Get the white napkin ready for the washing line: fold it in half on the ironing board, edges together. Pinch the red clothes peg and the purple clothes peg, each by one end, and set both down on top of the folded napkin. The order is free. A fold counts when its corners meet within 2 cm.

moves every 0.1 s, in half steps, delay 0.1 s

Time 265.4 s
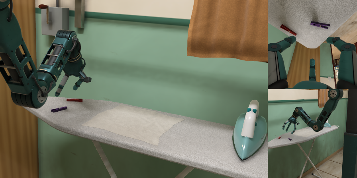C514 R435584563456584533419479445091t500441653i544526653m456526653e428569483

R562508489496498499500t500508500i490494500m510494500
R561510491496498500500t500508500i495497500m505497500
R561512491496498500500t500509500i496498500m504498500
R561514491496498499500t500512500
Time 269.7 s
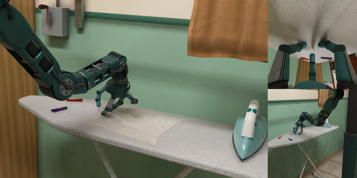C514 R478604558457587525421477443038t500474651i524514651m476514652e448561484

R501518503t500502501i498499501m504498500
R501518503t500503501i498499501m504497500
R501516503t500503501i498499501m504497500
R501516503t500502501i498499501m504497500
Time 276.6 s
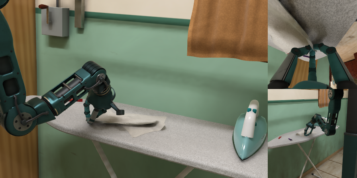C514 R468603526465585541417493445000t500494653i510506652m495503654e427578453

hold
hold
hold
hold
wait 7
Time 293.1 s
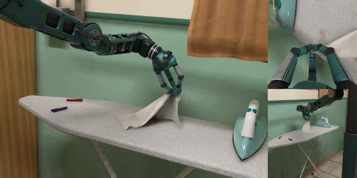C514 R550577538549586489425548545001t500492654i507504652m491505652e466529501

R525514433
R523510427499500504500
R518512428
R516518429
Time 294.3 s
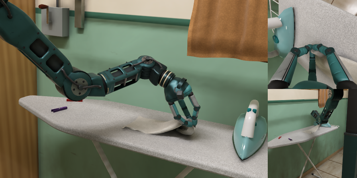C514 R556593496550586491425548545001t500492654i507504652m491505652e459561472

R489538455501500496500
R489536460503502497500
R491532467503502497500
R492526476
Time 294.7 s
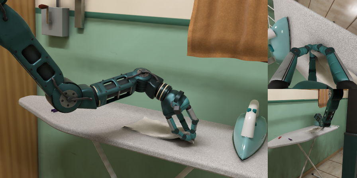C514 R554601487551585493426549547001t500492654i507504652m491505652e454566466

R494514487501500498500
R498504495
hold
hold
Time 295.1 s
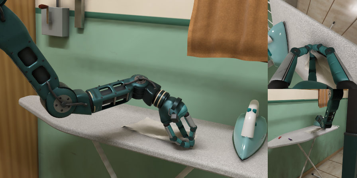C514 R553603485552585493427549547001t500492654i507504652m491505652e453567464

R499498502t500531479i469482472m531482473
R499494502t500516489i482490485m518489485
R500492500t500484498i512507498m489506498
R500492500t500465499i533519500m468518500
R500494500t500458499i538522501m463521501
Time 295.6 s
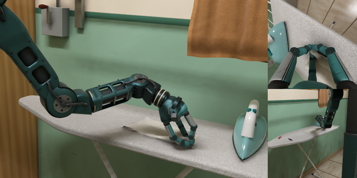C514 R553602485552585493427549547006t500488652i509505650m490506650e453567465

R500494500t500470500m470517502
R500494500t500486499i514508500m487508500
R500494500t500496500m497502500
R500494500t500499500i504502500
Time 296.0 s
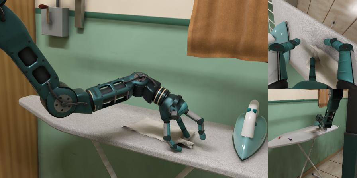C514 R553601485552585493427549547082t500450652i542524652m456525652e453567465

R500490500i502501500
R500480500i501500500
R501466503i499499500
R505448508504500501500
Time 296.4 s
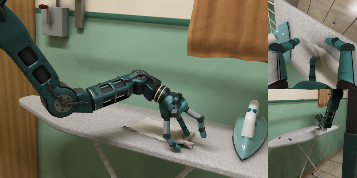C514 R553598485552585493427549547085t500450652i544526652m457525652e453567465

R510434519506500500500
R518434532513498500500
R525438548516496502500
R529442554518498503500
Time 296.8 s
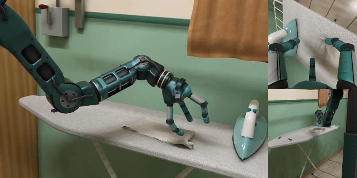C514 R556585490552585499426545550084t500450652i544525652m457525652e459562469

R530444556521498501500
R532444557521498501500
R530444556521496501500
R528446555521496501500
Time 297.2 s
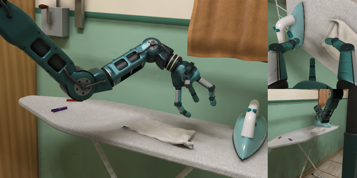C514 R563573503551585513425537555084t500450652i544525652m457525652e468553474

R527450553520498503500
R523460543516498502500
R515472529511498500500
R506486513
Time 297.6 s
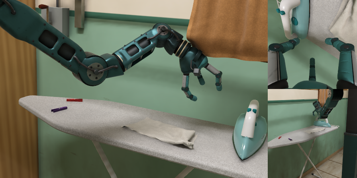C514 R568563513550583524423529557084t500450652i544525652m457525652e474544478

hold
hold
hold
hold
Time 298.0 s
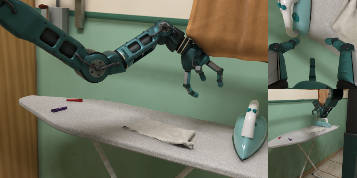C514 R569562514550583526423528557084t500450652i544525652m457525652e474544478

hold
hold
R500500500
hold
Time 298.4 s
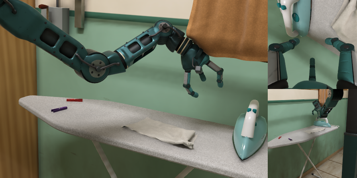C514 R569562514550583526423528557084t500450652i544525652m457525652e474544478

hold
hold
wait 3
R500498500
Re504504501
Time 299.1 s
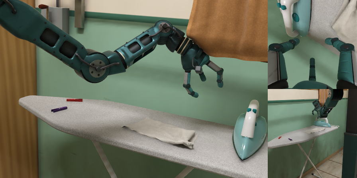C514 R569562514550583526423528557084t500450652i544525652m457525652e474544478

Re506510502
Re507516503
Re509516505
Re511518506
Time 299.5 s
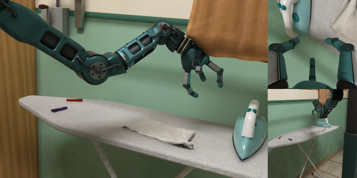C514 R569562514550583526423528557084t500450652i544525652m457525652e475547479

Re511520506
R500498500e511520506
Re511518506
Re511518506
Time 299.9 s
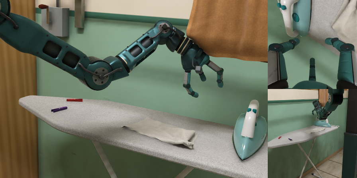C514 R569562514550583526423528558084t500450652i544525652m457525652e477551480

Re511518506
Re511518506
Re511518506
R500500500e511518506
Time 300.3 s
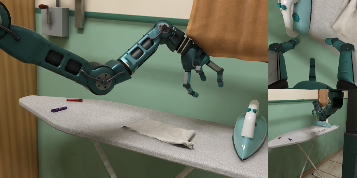C514 R569562514550583526423528557084t500450652i544525652m457525652e479555481

Re511516506
Re509512503
Re506508502
hold
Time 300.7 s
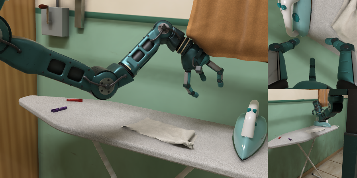C514 R569562514550583526423528557084t500450652i544525652m457525652e481558482

R498502499
hold
hold
hold
R501518503502496501500
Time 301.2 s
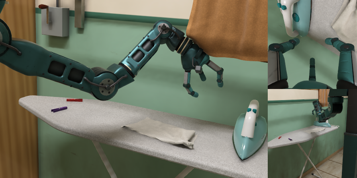C514 R569562514550583526423528557084t500450652i544525652m457525652e481558482

R502536505502490501500
R504558506502482501500
R505572508503478499500
R505578510503474497500
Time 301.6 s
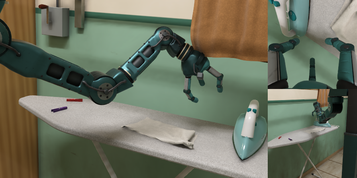C514 R569571515547583531418527550084t500450652i544525652m457525652e479565478

R504574512503470497500
R505560510506468496500
R505548510507466494500
R505536508507468494500
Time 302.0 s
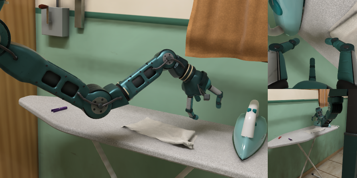C514 R570585518541581543410528532084t500450652i544525652m457525652e477572472

R505530508507472494500
R505520504507478494500
R501512503506486496500
R500506500
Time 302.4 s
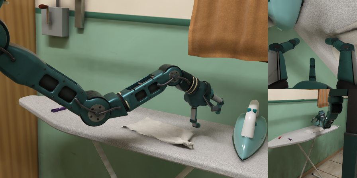C514 R571590520535577554406532516084t500450652i544525652m457525652e477575468

R499502502500498500500
hold
R500500500
hold
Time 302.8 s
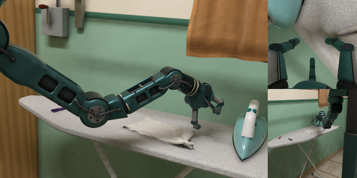C514 R571591520534577555406532514084t500450652i544525652m457525652e477574468

hold
hold
hold
hold
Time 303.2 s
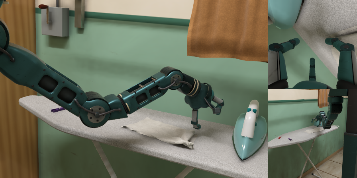C514 R571591520534577555406532514084t500450652i544525652m457525652e477574468

hold
R497504503497496497500
R492508504494490493500
R487512506490484488500
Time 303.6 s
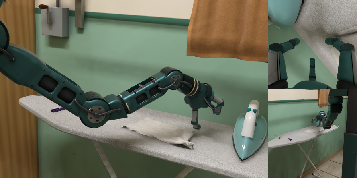C514 R571592520534577554406533512084t500450652i544525652m457525652e476575468

R486516508487480484500
R486520508488482487500
R488520504489484489500
R493522502494490493500
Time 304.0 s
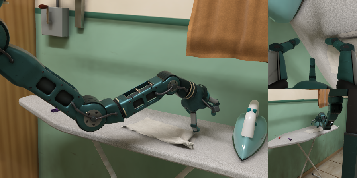C514 R568595521535578552409542497084t500450652i544525652m457525652e474579467

R499524502497496497500
R511518498499500497500
R526506495497502497500
R533502493495502496500
